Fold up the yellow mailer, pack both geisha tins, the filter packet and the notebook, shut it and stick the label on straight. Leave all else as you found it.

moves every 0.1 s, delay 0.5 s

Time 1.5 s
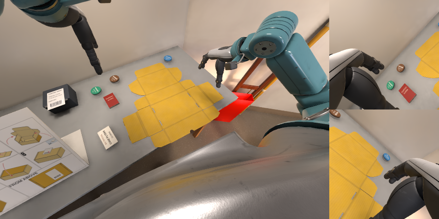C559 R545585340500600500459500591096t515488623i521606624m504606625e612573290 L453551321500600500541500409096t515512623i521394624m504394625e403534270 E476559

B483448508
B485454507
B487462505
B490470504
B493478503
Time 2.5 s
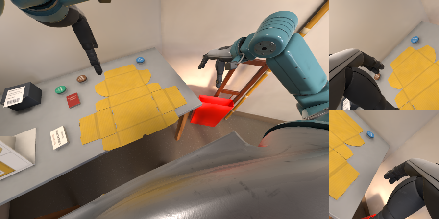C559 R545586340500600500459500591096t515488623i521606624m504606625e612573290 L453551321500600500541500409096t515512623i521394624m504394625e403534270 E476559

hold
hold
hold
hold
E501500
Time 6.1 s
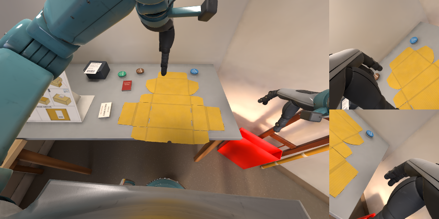C555 R590587305500600500507500600088t515488623i519605624m504575620e626574229 L500552331500600500493500400072t515512623i516395624m506457575e432536310 E504555

R485515504503497500500t500505501i500490501 L493521501501510501500t500495501i500510501e477503497
R470530507507493500500t500511502i500484501 L485542503502519503500t500489501i500516500e456507493
R463536509508492501500t500512501i500484497 L479551503502523503500t500488501i500516497e452517489
R463535509508492501500t500511499i500487489 L481550503501524503500t500489499i500513489e457526487
R463536508508492501500t500510494i500488483 L482551503501524503500t500490494i500513483e463534484
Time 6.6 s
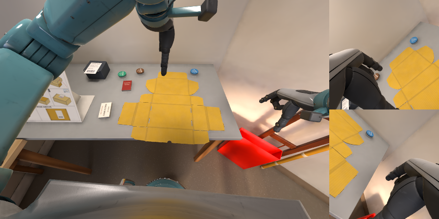C555 R590587305500600500507500600072t515488623i516605624m506544575e626574229 L500552331500600500493500400072t515512623i516395624m506457575e432536310 E504555

R463535507509492501500t500511488i501490486 L482551503502524504500t500488487i501511486e467534482
R461534503509493501500t500512484i500497493 L483551503502524504500t500488484i500503493e469528480
R460532498509494501500t500510487i500497498 L487551504502525503500t500490487i500502498e474523481
R459529493509495501500t499503497i500497499 L495551507503526503500t499497498i500503500e485520486
R458526488510496501500t500505501i501492498m500500497 L505550511504526503500t500495501i501508498m500500497e497518493
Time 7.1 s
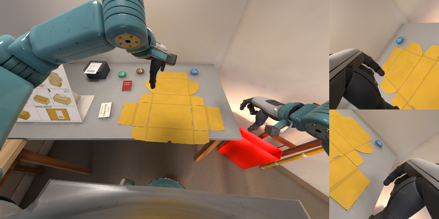C555 R574602309499599512495488599047t515502624i516584619m506543575e617587226 L492574333495600504458501409047t515498624i516416618m506457575e410546305 E504555

R457523482510497501500t501502498i500499500m500500499 L517546514504526503500t500498498i500501500m500500499
R457520478509497502500t500503498i500498500 L527541515504525502500t500497497i500502499
R457518477509498502500t500497498i499503501m500500502 L535535516505523502500t500503498i499496501m500500502
R461517478509499502500t500499499m500500501 L539532517505521502500t501500499i500498500m500500501
R475510485506499501500t501500498 L541529518505520501500
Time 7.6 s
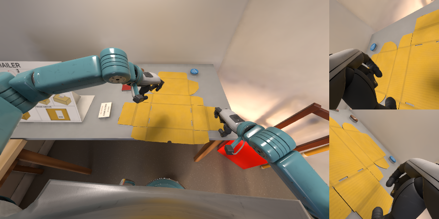C555 R553619309495596527484472595029t515516609i516575607m506543575e601600216 L486601336492599511422501438028t515484609i516425607m506457574e401559297 E504555

Rt501502499i500501500 L538526517504519501500i500499500
L525516511503512501500
L510505504
hold
R500500500
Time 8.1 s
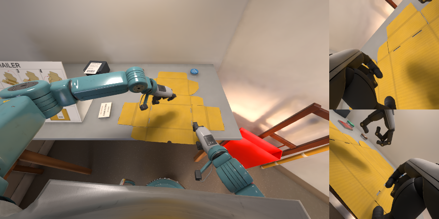C555 R531629299491590542482457588027t516517607i516574608m506543574e583605198 L502622345495597522403500476026t516483607i516425607m506457574e418565302 E504555

hold
hold
hold
R500501501
hold
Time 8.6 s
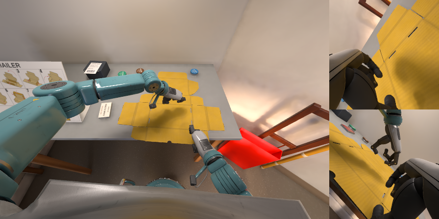C555 R530629298491590543481456588026t517518607i516575608m506543574e583604198 L511627349497597526401500490025t517481606i516425607m506457574e426567304 E504555

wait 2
R501503500 L504518503
R501506500 L508534505
R501508500 L506533503
R501508500 L502522502
R501508500 L500515500
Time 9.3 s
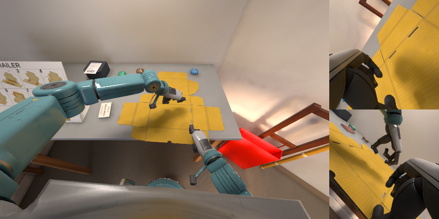C555 R530630299491590543481456588026t517518607i516575608m506543574e582605198 L511627348497597526401500490025t517481606i516425607m506457574e425567304 E504555

R501508500 L500511500
R500508500 L500509499
R500508500 L499512499t499500500
Li499499502
R501502501 Lt499501501
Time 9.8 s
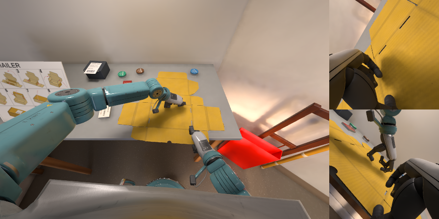C555 R531633299491590543481456588026t517518607i516575608m506543574e582604198 L513640350497597526401500490025t517481606i516425607m506457574e432573302 E504555

hold
L499512499i499498503
R500502501 L499513499
R500509504 L499515499i499497503
R500515506 L499518499
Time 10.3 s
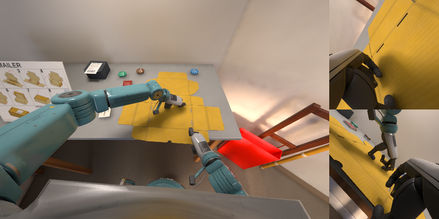C555 R531636299491590543481456588026t517518607i516575608m506543574e582604197 L513641351498596526401501490025t516481606i517426606m506457574e432574302 E504555

R501513510 Li499496503
R502508512
R502503514499500500500
R501500513498500500500 Li499495504
R501496511496500500500
R501492508493500499500t499500500 Li499494504
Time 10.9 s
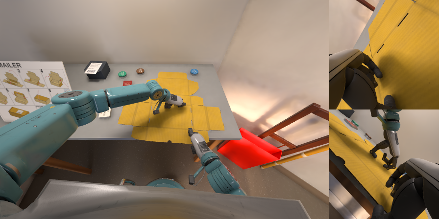C555 R531641300491590543481456588026t517518607i516575608m506543574e581605199 L514641351498596527401501489025t516481606i517426606m506457574e433574302 E504555

R501488508490500498500
R501484512487501497500t499501499 Li499493504
R502478519485503497500 Lt500501501
R503474525485506498500e487510553
R504476532488508498500 Lt500501502i499492505e504503499
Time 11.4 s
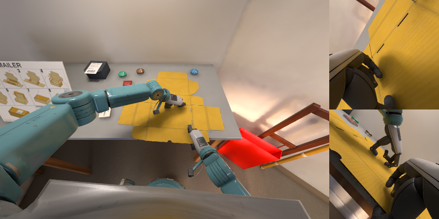C555 R531641306492592539481460590026t517518607i516575608m506543574e583607207 L514641351498596526401501489025t516481606i517426607m506457574e433574302 E504555

R504481537491508499500t499503498
R505490540493509500500
R505499541495509500500e488496541 Li498491505
R505507536498508500500e498494533 Lt499502502
R504512530499506500500e500495522
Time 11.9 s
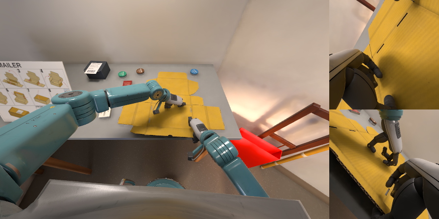C555 R532631313497598518486482597027t517517607i516575608m506543574e579612229 L514641351498596527401501489025t516481606i517426607m506457574e432573303 E504555

R503513522500504500500 Li498490505
R503511516500503500500t500502499
hold
R502506507500500500500
R501499500499493503500 Li499490505
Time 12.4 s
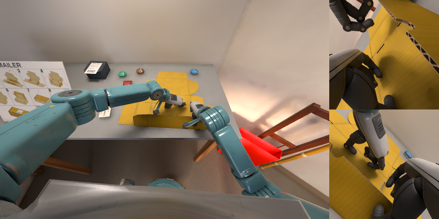C555 R535629330500600509500491600026t516518606i516575608m506543574e574610247 L514641351499596527401502489025t516481606i516426607m506457574e432573303 E504555

R501489494498487505500t501503499 Lt500503502i498489505
R502481489495481506500
R503477486493477506500
R507477488492474505500t501500500
R512480492491472504500 Li498488505
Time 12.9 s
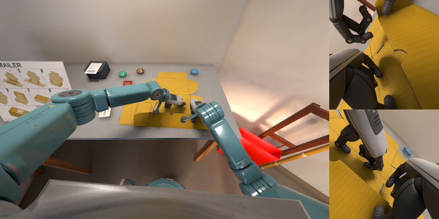C555 R535631334500600507502493600026t516518606i516575608m506543574e574610249 L514641352499596527401502489025t516481606i516426607m506457574e432573303 E504555

R521488498492470504500t499498501
R528497504493470504500
R533501508494470505500 Lt500504503
R535502509495470505500 Li498487505
R536504509498470505500
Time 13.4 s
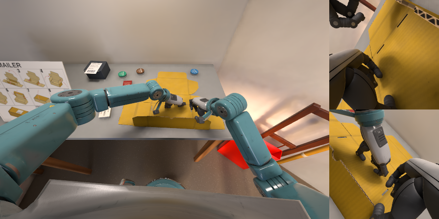C555 R536620326490599495464501593024t517520605i516575608m506543574e587603254 L514641351499596527401502489025t516481606i516426607m506457574e432573303 E504555

R535509508501471505500
R535516508508473507500
R535523507515476509500 Lt500504502
R534527506519480511500 Li498486504
R531527506520483511500
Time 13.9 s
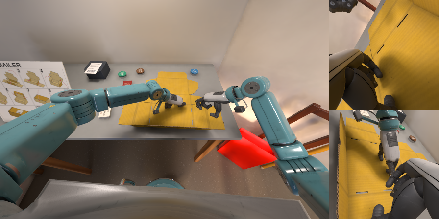C555 R552618327490597479420505559026t516519606i516575608m506543574e598593263 L514641351499596527401502489025t516481606i516426607m506457574e432573303 E504555

R519518505513490507500 Lt500505502
R507508503505496502500
Lt501504502i498488505
Lt501502501i499493503
Lt501498500i500501501m500500499
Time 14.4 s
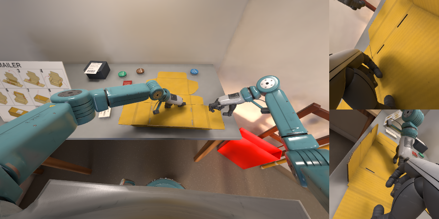C555 R569628330481598496403482518026t516519606i516575608m506543574e601590262 L514640351499596527401502489025t516481606i516425607m506457574e432573303 E504555

Lt501496499i500504499m500500497
R500502502 Lt501495499i501505499
R500503503 L497518498m500500497
Lt502496500i501505500m500500497
Lm500500497
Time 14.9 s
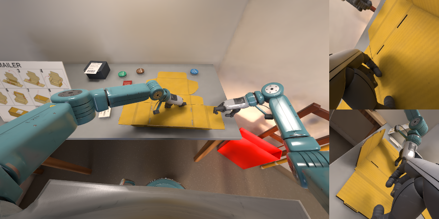C555 R572631331478597503403478510026t516519606i516575608m506543574e601590262 L514641351499596527401502490027t515482606i516423607m506457574e432573303 E504555

Li500503501m500500497
Lt502498501m500500497
R503508503 Lt502499501i500501502m500500497
R507522505500499500500
R508525506 Lt502500501i500500502m500499499
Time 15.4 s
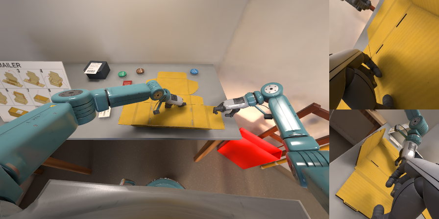C555 R572631332478597503403478510026t516519606i516575608m506543574e601590262 L514641351498596527401501490023t515479605i517426605m506456569e433573303 E504555

R504517504 Lm500500501
R501509502 Lt502501501m500500502
R501507502 Li500499502m500500503
R499505502 Lm500500503
R497504502 Lm500500503
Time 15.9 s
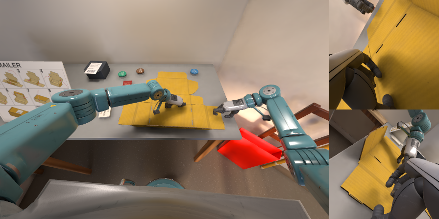C555 R575638333478597502403477509026t516519606i516575608m506543574e599590265 L514641351498596526401501490023t515479605i517426605m506456566e433573303 E504555

R495504501
R494504501 Lm500500502
R493504501
R493504501
R494504501t500499501
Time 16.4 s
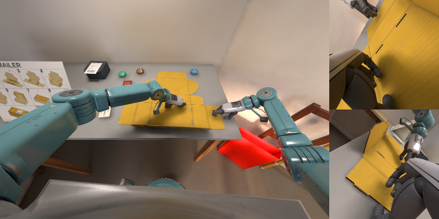C555 R574640333478598503403478509026t517519606i516575608m506543574e599590265 L514641351498596527401501490023t515479605i517426605m506456569e433573303 E504555

R493504501
R493504501
R493504501
R494504501t500503500 Lm500500501
Rt500503499
